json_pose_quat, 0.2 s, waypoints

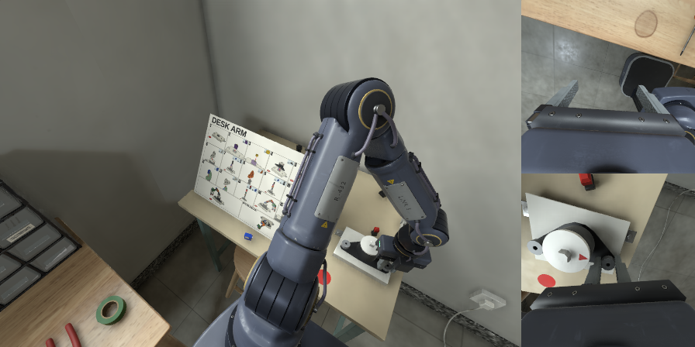R -137 -481 41, 0 0 -100, -95 -32 0, 24. L 189 470 235, 0 0 -100, 17 -99 0, 110. Base. Camera 13 -66 715, 38 -56 -74, -83 -56 0
{"right": {"position": [-0.137, -0.481, 0.041], "rotation": [0.001, 0.813, -0.583, -0.001], "gripper": 0.024}, "left": {"position": [0.189, 0.470, 0.235], "rotation": [0.001, 0.996, 0.084, 0.000], "gripper": 0.110}, "base": [0.000, 0.000, 0.000]}

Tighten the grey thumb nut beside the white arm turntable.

{"right": {"position": [-0.138, -0.480, 0.042], "rotation": [0.000, 0.657, -0.754, -0.001], "gripper": 0.000}, "left": {"position": [0.190, 0.470, 0.234], "rotation": [0.002, 0.996, 0.084, 0.000]}}
